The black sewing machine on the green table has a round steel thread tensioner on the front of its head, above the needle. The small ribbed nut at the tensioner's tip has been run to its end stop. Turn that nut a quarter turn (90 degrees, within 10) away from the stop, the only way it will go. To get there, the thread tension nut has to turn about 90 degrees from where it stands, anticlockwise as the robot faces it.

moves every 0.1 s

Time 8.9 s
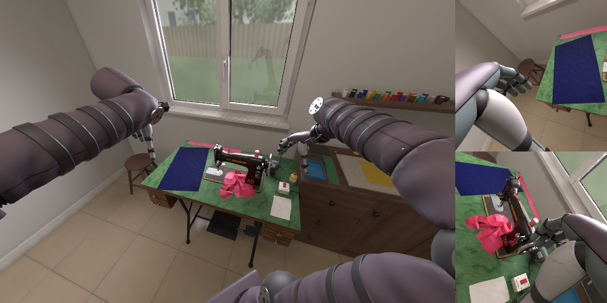C536 R566599369500600500455500589114t515476637i521609641m504609641r487610636l472611618e560539258 L430578364500600500545500411114t515524637i521391641m504391641r487390636l472389618e426540249

R500499499 L500499498
Lm500502500
Li498500500m500520499r500512501l500503502
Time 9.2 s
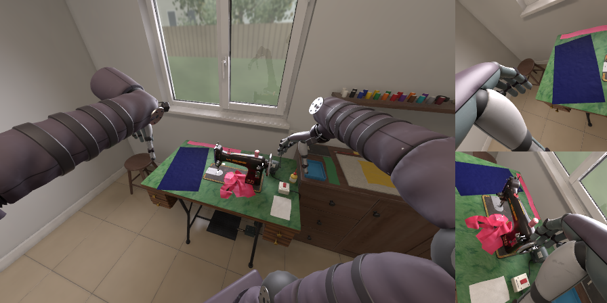C536 R566599369500600500455500589114t515476637i521609641m504609641r487610636l472611618e560539258 L430578364500600500545500411114t515524637i521391641m504392640r487390636l472389618e426540249

R499499498 L499499499i496500500m500553482r501549491l498528508
Li495500500m502566459r502571464l501567494
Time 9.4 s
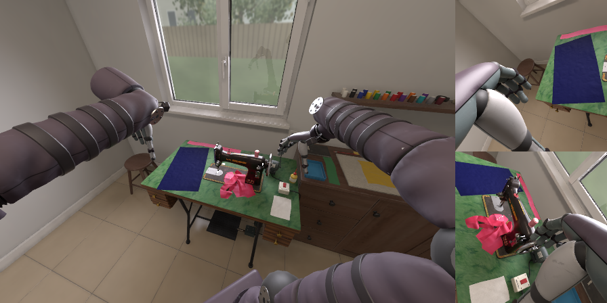C536 R566599369500600500455500589114t515476637i521609641m504609641r487610636l472611618e560539258 L430578364500600500545500411099t515525637i518391641m504430632r488423633l471407625e426540249

Li496500500m503550444r504561438l505576460
Lr503530450l507547439
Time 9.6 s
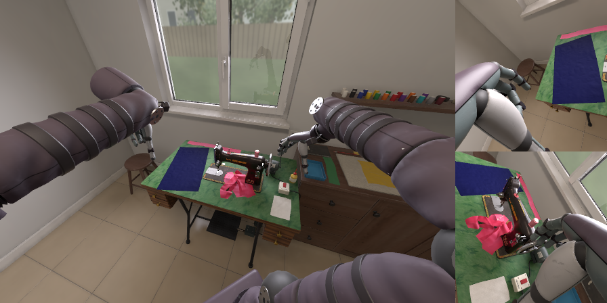C536 R566599368500600500455500589114t515476637i521609641m504609641r487610636l472611618e560539258 L430578364500600500545500411083t515525637i516391641m506463591r490467588l475467598e426540249

Lr501506471l504513453
Lm500501494r500499490l502498483
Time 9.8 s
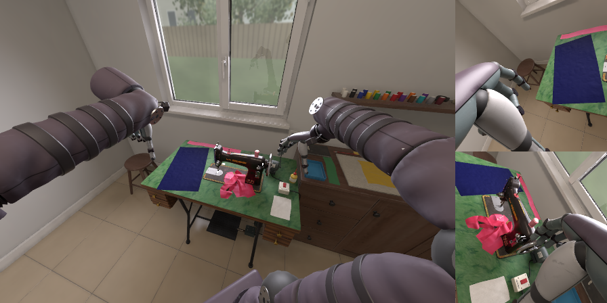C536 R566599368500600500455500589114t515476637i521609641m504609641r487610636l472611618e560539258 L430578364500600500545500411082t515525637i515391641m507465582r491468574l477469566e426540249

Lr500499495l501499495
Ll501499497
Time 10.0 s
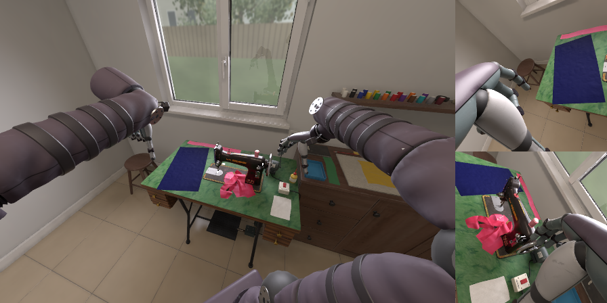C536 R566599368500600500455500589114t515476637i521609641m504609641r487610636l472611618e560539258 L430578364500600500545500411082t515525637i515391641m507465580r491468571l478469565e426540249

Le508498498
Le514496498
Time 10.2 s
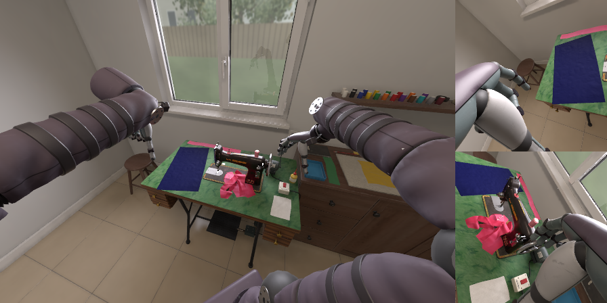C536 R566599368500600500455500589114t515476637i521609641m504609641r487610636l472611618e560539258 L430579364500600500545500411082t515525637i515391641m507465580r491468570l478468563e426540249

Le518495497
L500499498e518496498
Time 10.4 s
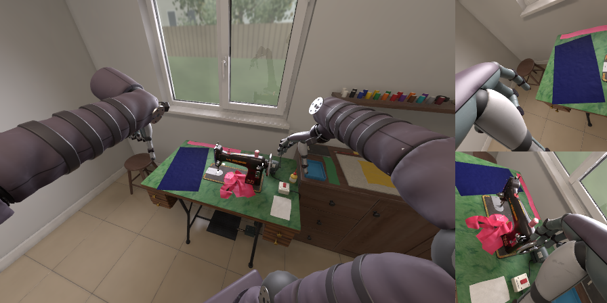C536 R566599368500600500455500589114t515476637i521609641m504609641r487610636l472611618e560539258 L430579364500600500545500411082t515525637i515391641m507465580r491468570l478468563e429539248

Le518497498
Le518497498
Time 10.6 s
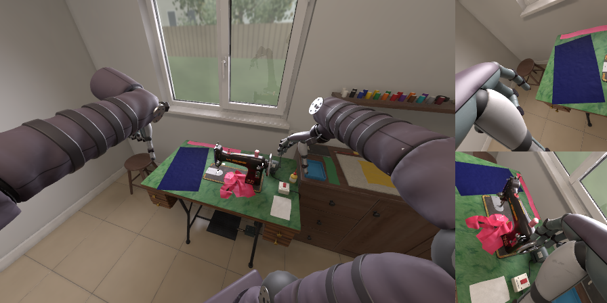C536 R566599368500600500455500589114t515476637i521609641m504609641r487610636l472611618e560539258 L430579364500600500545500411082t515525637i515391641m507465580r491468570l478468563e432538248

Le518497499
Le519497499
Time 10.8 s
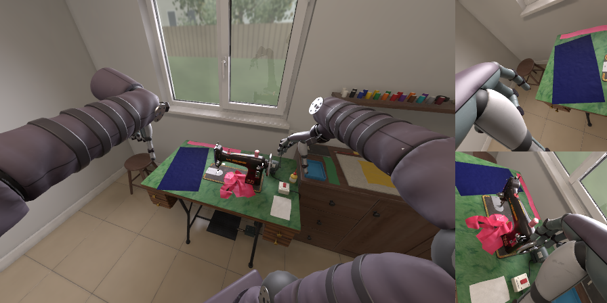C536 R566599368500600500455500589114t515476637i521609641m504609641r487610636l472611618e560539258 L430579364500600500545500411082t515525637i515391641m507465580r491468570l478468563e435538248

Le520498500
Le522499500
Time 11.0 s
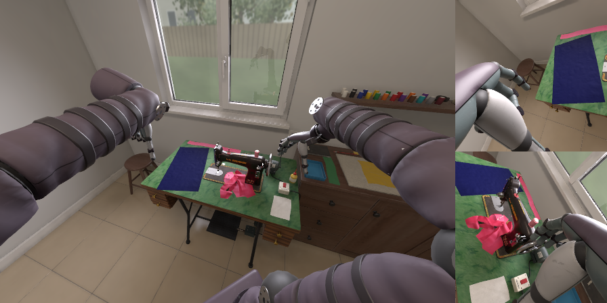C536 R566599368500600500455500589114t515476637i521609641m504609641r487610636l472611618e560539258 L430579364500600500545500411082t515525637i515391641m507465580r491468570l478468563e438537248

Le523499501
Le524500502
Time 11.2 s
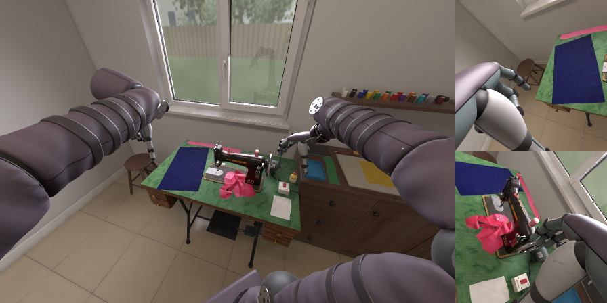C536 R566599368500600500455500589114t515476637i521609641m504609641r487610636l472611618e560539258 L430579364500600500545500411082t515525637i515391641m507465580r491468570l478468563e442537248

Le525500503
Le526501503
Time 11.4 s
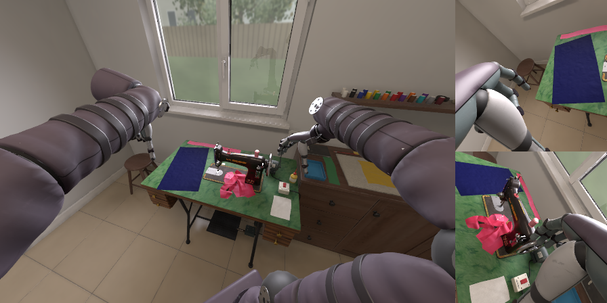C536 R566599368500600500455500589114t515476637i521609641m504609641r487610636l472611618e560539258 L430579364500600500545500411082t515525637i515391641m507465580r491468570l478468563e446537248

Le527502504
L501501500501500499500t500494502i500507500e526503504
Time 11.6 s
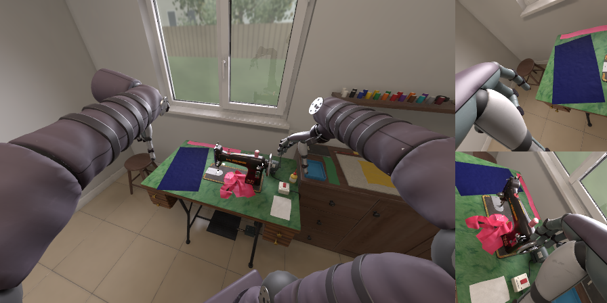C536 R566599368500600500455500589114t515476637i521609641m504609641r487610636l472611618e560539258 L430579364500600500545500411082t515525637i515391641m507465580r491468570l478468563e450537249

L504507503504498497500t500489502i500512500e520502502
L508515508507496494500t500490502i500512500
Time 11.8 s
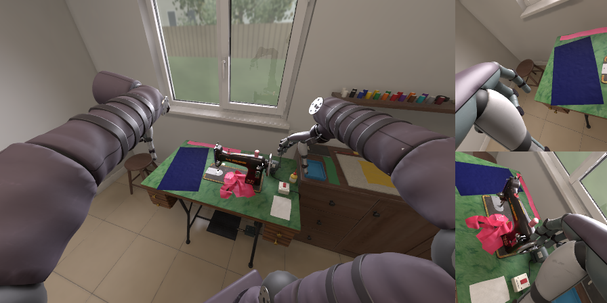C536 R566599368500600500455500589114t515476637i521609641m504609641r487610636l472611618e560539258 L431580365502600502546501411069t515516639i515400641m507465580r491468570l478468563e454538249

L513525513511494490500t500487500i500512500
L516533517514493488500t500487500i500512500
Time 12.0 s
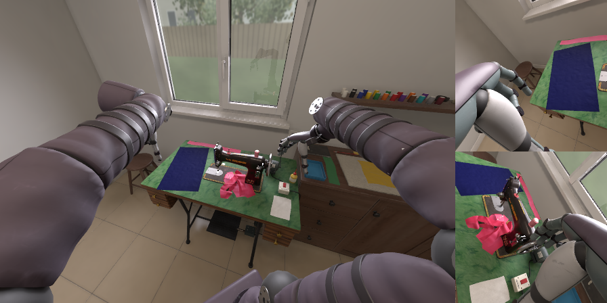C536 R566599368500600500455500589114t515476637i521609641m504609641r487610636l472611618e560539258 L434584368508599508549504413058t515509640i515407641m507465580r491468570l478468563e456538249

L519538518516492486500t500488500i500512500
L520540518517491486500t500488500i500512500
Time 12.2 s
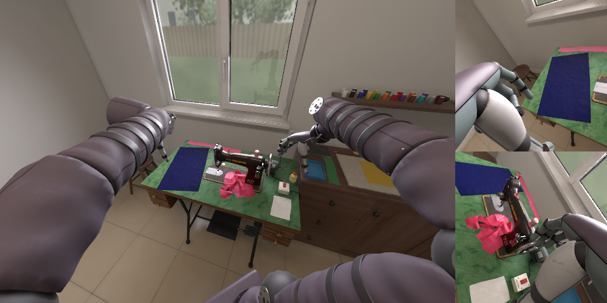C536 R566599368500600500455500589114t515476637i521609641m504609641r487610636l472611618e560539258 L438591372515597518553507416046t515501640i515415641m507465580r491468570l478468563e458538248

L521541517517491485500t500489500i500512500
L521542517517491485500t500489500i500512500
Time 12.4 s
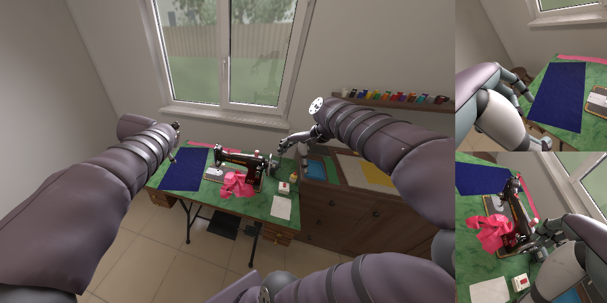C536 R566599368500600500455500589114t515476637i521609641m504609641r487610636l472611618e560539258 L442597376522594528558510419035t515494640i515422641m507465580r491468570l478468563e461538248

L520542517517491485500t500492500i500512500
L520543516517491485500t500495500i500505500
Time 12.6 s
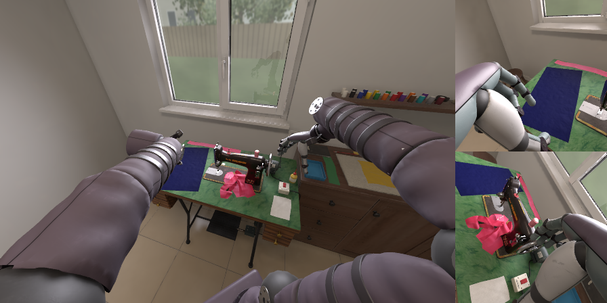C536 R566599368500600500455500589114t515476637i521609641m504609641r487610636l472611618e560539258 L446604379528588538563513424026t515489640i515430641m507465580r491468570l478468563e465540249

L520543516517491485500t500496500i500505500
L520543516517491485500t500495500i500503500
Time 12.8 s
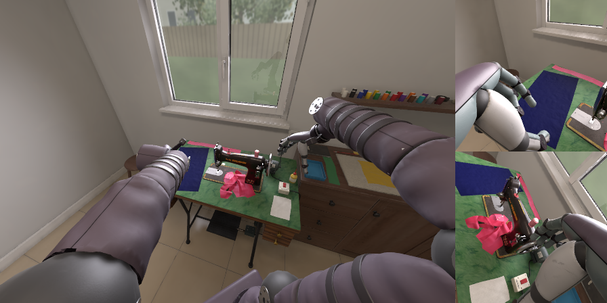C536 R566599368500600500455500589114t515476637i521609641m504609641r487610636l472611618e560539258 L449611383533582547568514428023t515487640i515431641m507465580r491468570l478468563e470542252

L521543517517491485500t500502500i500505499
L521543517517491486500t501489498i502517495m500500497r500500497l500500497
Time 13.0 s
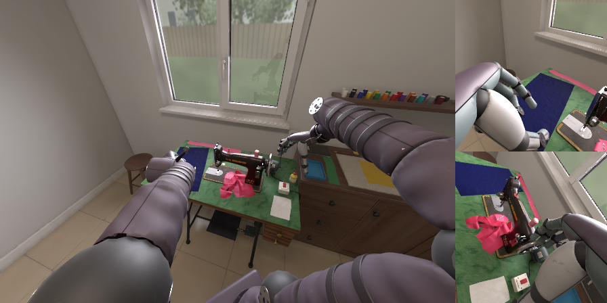C536 R566599368500600500455500589114t515476637i521609641m504609641r487610636l472611618e560539258 L453618386537574557573514433021t515486640i515435640m507465580r491468570l478468563e475545256

L521544518517491486500t500496499i500505499m500500499r500500499l500500499
L521543518517491485500t501483497i501512496m500500497r500500497l500499498
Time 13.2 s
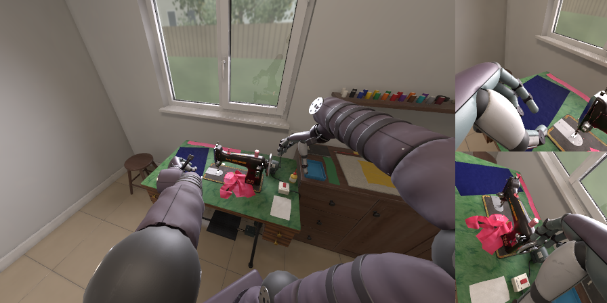C536 R566599368500600500455500589114t515476637i521609641m504609641r487610636l472611618e560539258 L457625390540565565577515438011t516480639i516443638m507465578r491468569l478468561e480549261

L521544519517490485500t499503501i498490503m500500502r500500502l500500502
L522543520517491485500
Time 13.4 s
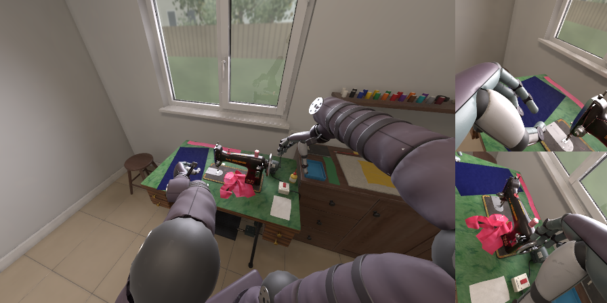C536 R566599368500600500455500589114t515476637i521609641m504609641r487610636l472611618e560539258 L461632394541554573582513444009t515477639i516441639m507465578r491468569l478468562e485555267

L523543521517491485500i499489503r500500502e532548535
L523541522517491485500
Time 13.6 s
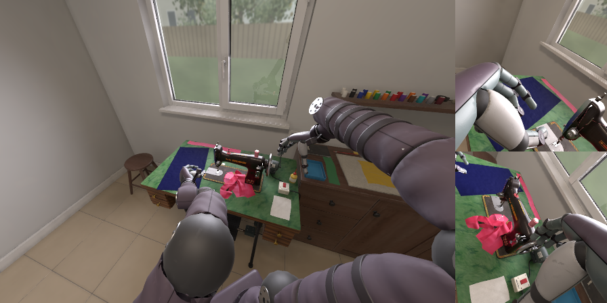C536 R565599368500600500455500589114t515476637i521609641m504609641r487610636l472611618e560539258 L465638398541543580586511450017t515482640i515434640m507465580r491468570l478468563e489562273

L523541524516491485500
L523540526516491485500
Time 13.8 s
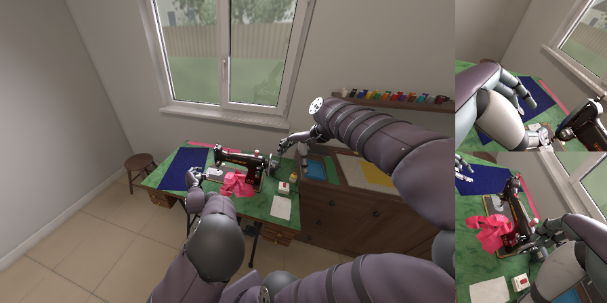C536 R565599368500600500455500589114t515476637i521609641m504609641r487610636l472611618e560539257 L468644403540532586589508455018t515483640i515434640m507465580r491468570l478468563e494571278

L523538528516491485500
L523536530517491486500
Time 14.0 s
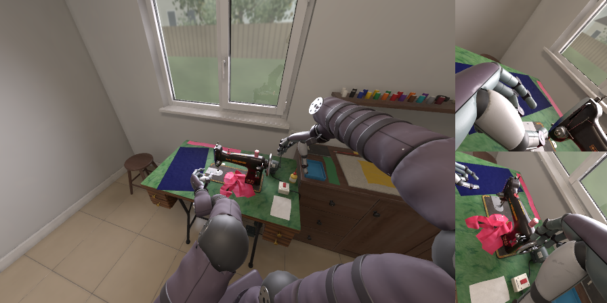C536 R565599368500600500455500589114t515476637i521609641m504609641r487610636l472611618e560539257 L472650408538520590592504460018t515483640i515433640m507465580r491468570l478468563e497580283

L523533533517491486500
L522529535515492487500e499557528
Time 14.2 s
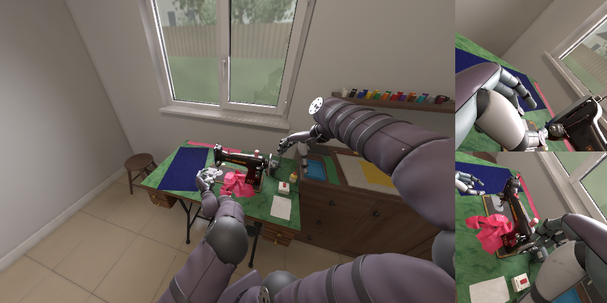C535 R564595370500600500455500589114t515476637i521609641m504609641r487610636l472611618e559535259 L475651415534508594594501465018t515483640i515433640m507465580r491468570l478468563e497586290

L519521534510494490500e494547524
L514513530
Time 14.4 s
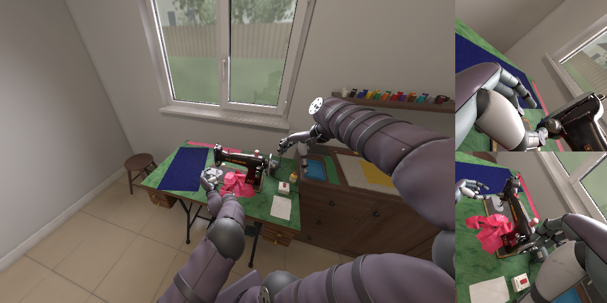C536 R564598372500600500454500589114t515476637i521609641m504609641r487610636l472611618e559538260 L478657422531501595595497469018t515483640i515433640m507465580r491468570l478468563e497598295

L508505519502499498500
L503501509
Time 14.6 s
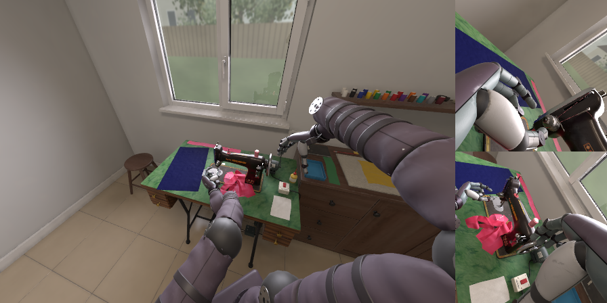C536 R564598372500600500454500589114t515476637i521609641m504609641r487610636l472611618e559538260 L479658426530500595595497470018t515483640i515433640m507465580r491468570l478468563e495601298

hold
hold
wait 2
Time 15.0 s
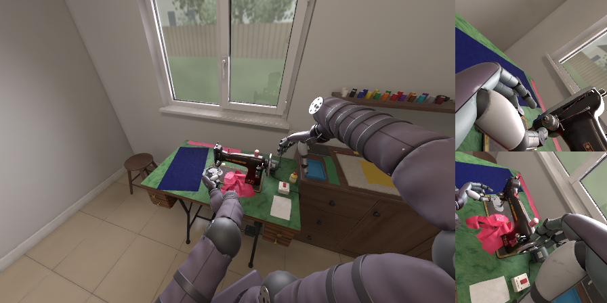C536 R564598372500600500454500589114t515476637i521609641m504609641r487610636l472611618e559538261 L479658426530500595595497470018t515483640i515433640m507465580r491468570l478468563e495602298

hold
L500498498
L499497498
hold
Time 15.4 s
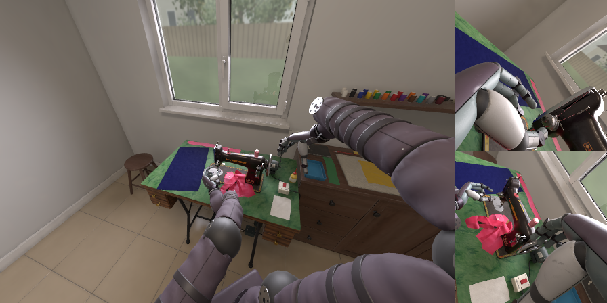C536 R564598372500600500454500589114t515476637i521609641m504609641r487610636l472611618e560538261 L479658426531500595595497469018t515483640i515433640m507465580r491468570l478468563e495602298

hold
hold
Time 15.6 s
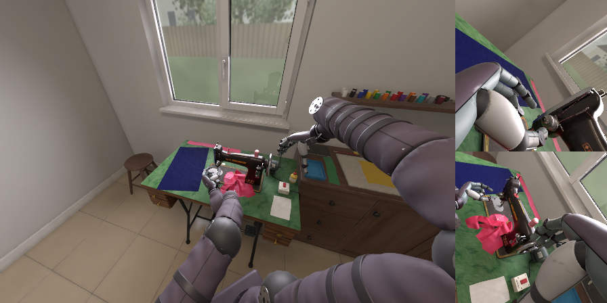C536 R564598372500600500454500589114t515476637i521609641m504609641r487610636l472611618e560538261 L479657426531500595595497469018t515483640i515433640m507465580r491468570l478468563e495602298

L502498504t500494500i500505500
L503497509
